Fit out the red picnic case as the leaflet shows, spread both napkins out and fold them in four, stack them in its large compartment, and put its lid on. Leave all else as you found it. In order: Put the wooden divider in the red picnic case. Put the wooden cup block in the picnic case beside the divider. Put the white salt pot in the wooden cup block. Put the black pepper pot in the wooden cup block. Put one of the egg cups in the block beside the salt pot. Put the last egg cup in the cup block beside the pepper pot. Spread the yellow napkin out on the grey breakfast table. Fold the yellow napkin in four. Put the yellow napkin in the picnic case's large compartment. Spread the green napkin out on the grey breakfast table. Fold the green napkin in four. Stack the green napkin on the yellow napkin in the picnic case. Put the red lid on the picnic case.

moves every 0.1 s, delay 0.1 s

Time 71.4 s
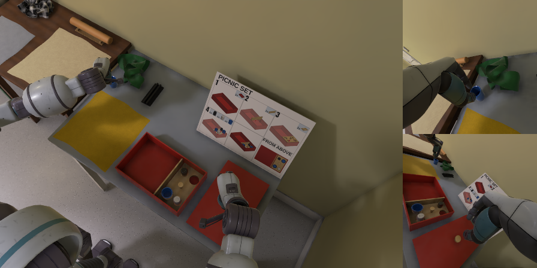C563 R520769322500600508498492600032t521532653i530584654m505584655e497729183 L395806466496598518518519403004t522459653i524424655m509446593e296769384

L499521500
L500509501
hold
hold
hold
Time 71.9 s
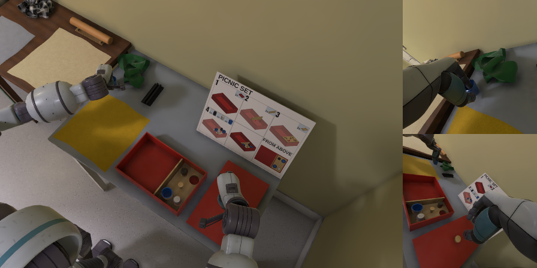C563 R520769322500600508498492600032t521532653i530584654m505584655e497729183 L395814466497598519518519404004t522459653i524424655m509446593e295770383

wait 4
Lt500497500i500502500
Lt500495500i501503500
hold
Lt499496500i500504500
Lt500496500
Lt500496500i500503500
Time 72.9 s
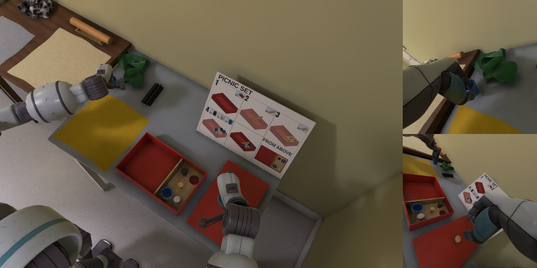C563 R520769322500600508498492600032t521532653i530584654m505584655e497729183 L395814466497598519518519404000t521454653i524428655m509446593e295770383

Lt500496500i500504500
Lt500496500
Lt500499500i500501500
Lt500496498i500503498m500500499
L500500501t501494497i501506497m500501496
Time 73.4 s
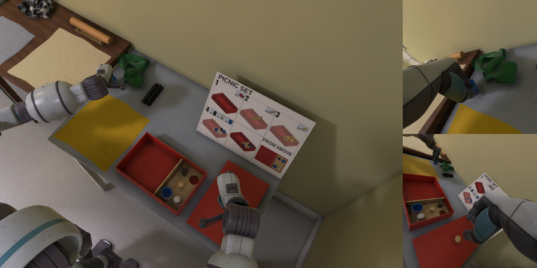C563 R520769322500600508498492600032t521532653i530584654m505584655e497729183 L395813466497598519518519404000t521451653i524430655m509446592e295770383

Li501506498
L500493500t501494498m500500496
L500481500m500500496
L500466500m500500496
L500453499m500500496e500489513
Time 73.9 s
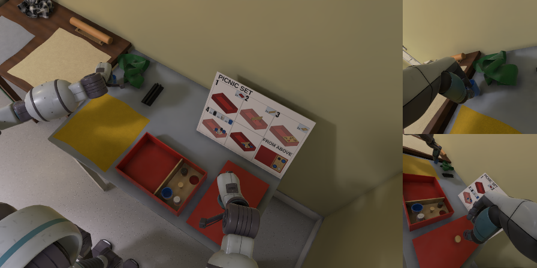C563 R520769322500600508498492600032t521532653i530584654m505584655e497729183 L395807466497598519518519404000t522450652i524431655m509446586e295769384

L507453491500502500500e503491513
L518463477500505500500i501506498m500500496e508496508
L528481463499507501500e514504501
L534490456500508501500m500500497e517508497
L536497454500508500500m500499498e519510494
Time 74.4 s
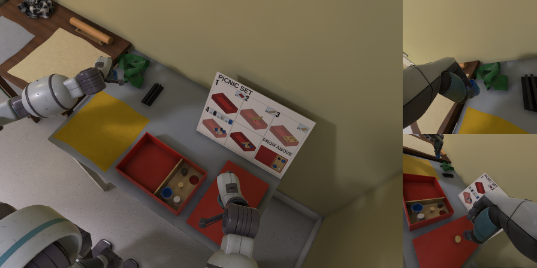C563 R520769322500600508498492600032t521532653i530584654m505584655e497729183 L405791454498598519510519402000t522450653i525431654m509446581e299768387

L536501454500509500500e519512493
L536500455500509500500e521511493
L535501454499509500500m500499499e522511492
L535499455499509500500e523510492
L535499455499509500500e525510492
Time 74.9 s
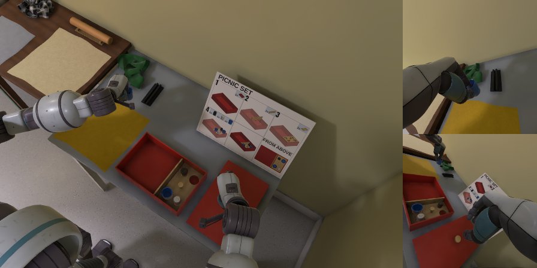C563 R520769322500600508498492600032t521532653i530584654m505584655e497729183 L423791432501598519495519402000t522450653i525431654m509444579e310773383

L535501454500509500500e526510491
L536500454500508499500e527509491
L536499455500508499500e528508491
L535499455499509500500e529508490
L535500455499509500500e529508489
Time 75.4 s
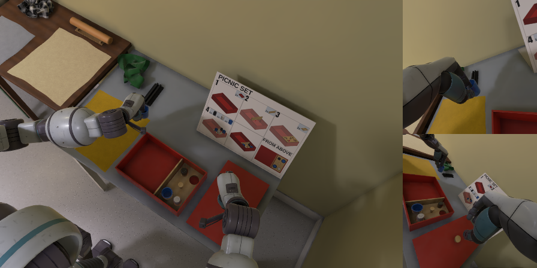C563 R520769322500600508498492600032t521532653i530584654m505584655e497729183 L441791409504598519481519404000t522450653i525431654m509444579e323778379

L535500454500509500500e530507489
L535500454500509500500e530506488
L535500454500509500500e531505487
L535499455499509500500e532504487
L535500455499509500500e532504486
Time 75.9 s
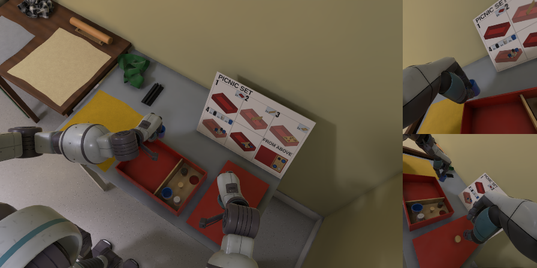C563 R520769322500600508498492600032t521532653i530584654m505584655e497729183 L459791386506598518466519408000t522450653i525431654m509444579e339781373

L535500455500509499500e532504485
L536500455500509499500e532502485
L535500454500509500500e532501484
L535499455499509500500e533500483
L535500455499509499500e532499483
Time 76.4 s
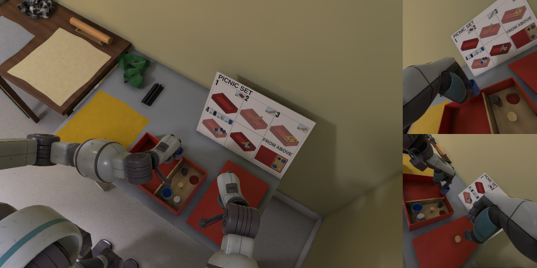C563 R520769322500600508498492600032t521532653i530584654m505584655e497729183 L478791364508598517452519414000t522450653i525431654m509444579e356781365

L535500456500508499500e531499483
L529504463500507499500e524499485
L518512476
L508515489499502500500
hold
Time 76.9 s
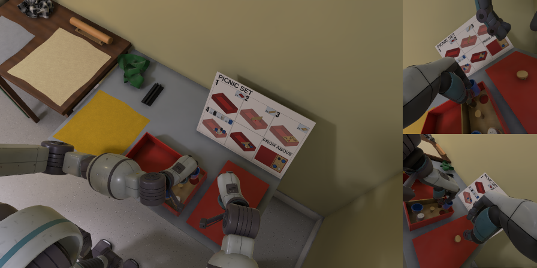C563 R520769322500600508498492600032t521532653i530584654m505584655e497729183 L490795348510598516445519419000t522450653i525431654m509444579e366782358

hold
hold
hold
L500506500502501498500
L499513500504501496500
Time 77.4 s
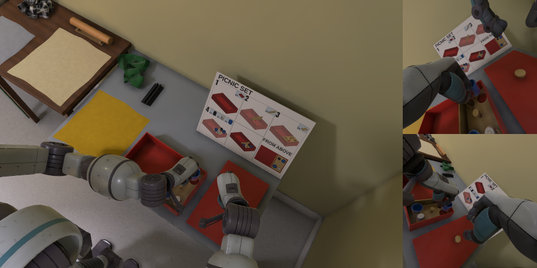C563 R520769322500600508498492600032t521532653i530584654m505584655e497729183 L490796348511598516444520419000t522450653i525431654m509444579e365782358

L498521499503500496500
L498523500e489504499
L499523500501500499500
L500519500
L500514500
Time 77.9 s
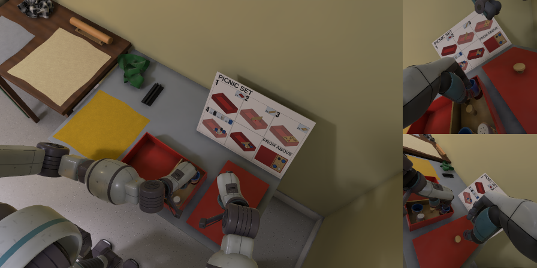C563 R520769322500600508498492600032t521532653i530584654m505584655e497729183 L490807348515597520445525420000t522450653i525431654m509444579e360784357

L500509500
L500507500
L500507500
L500508500
L500508500
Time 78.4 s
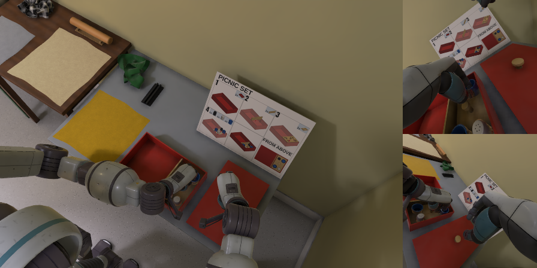C563 R520769322500600508498492600032t521532653i530584654m505584655e497729183 L490811349515597520445525420000t522450653i525431654m509444579e359785356

hold
hold
hold
hold
Lt501496499i500504499
Lt500499500i500502500
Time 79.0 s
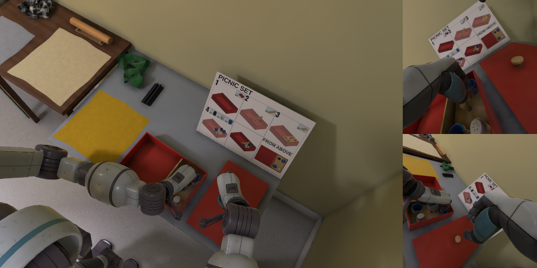C563 R520769322500600508498492600032t521532653i530584654m505584655e497729183 L490812349515597520445525420000t522450653i524431655m509444579e359785356

Lt500501500i500499500
hold
Lt500501500
Li500499500
Lt500503500i499497500
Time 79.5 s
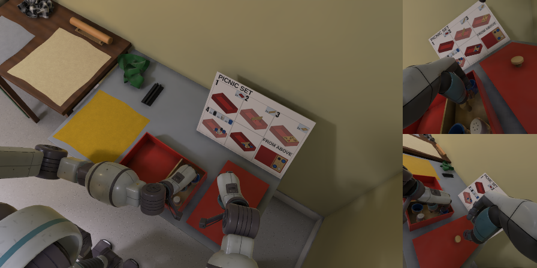C563 R520769322500600508498492600032t521532653i530584654m505584655e497729183 L490812349515597520445525420000t521452653i524429655m509444579e359785356

hold
Li500498500
Lt500503500m500500502
Lm500499505
Lt500503500i499499500m500501505
Lm500501509
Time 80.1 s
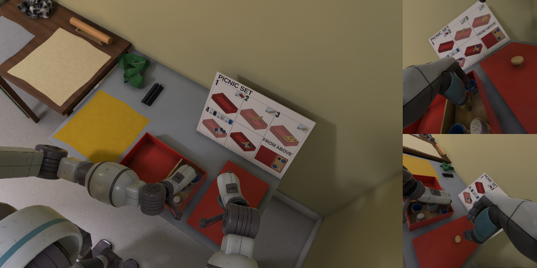C563 R520769322500600508498492600032t521532653i530584654m505584655e497729183 L490812349515597520445525420001t521456653i524427655m509444582e359785356

Li500499500m500501506
L500498500m500499505
L500490500m500500503e503497504
L500478500m500501504e506496505
L500463500e510494506
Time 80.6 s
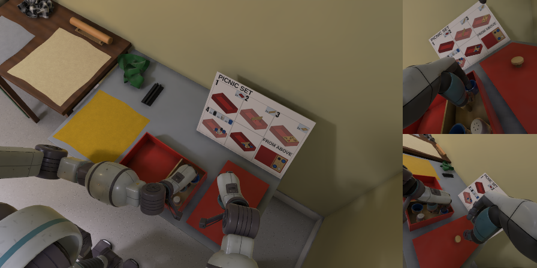C563 R520769322500600508498492600032t521532653i530584654m505584655e497729183 L490810348515597520445525420002t521458653i524426655m509445591e360784357

L500453500e514493506
L501445501e519490507
L500446500e520489506
L500455500e518490505
L500467500e515492503
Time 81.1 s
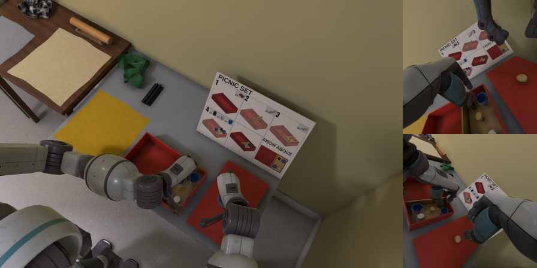C563 R520769322500600508498492600032t521532653i530584654m505584655e497729183 L490785348516597520445525420002t521458653i524426655m509446593e368780360

L500483500
hold
L500499501
L500500500
hold
